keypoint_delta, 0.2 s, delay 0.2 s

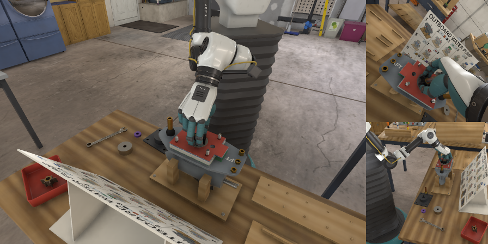R 49 358 404, 0 100 0, -46 0 -89, 30, tips 16 23 124, 24 67 125, 6 69 126, -10 41 65, -21 39 59. Base. Camera 562, 1 61 79, 100 -1 0

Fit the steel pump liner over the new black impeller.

R500486500508501514493501485t499489500i500514500m500512499r500500502l500500500 B500500500
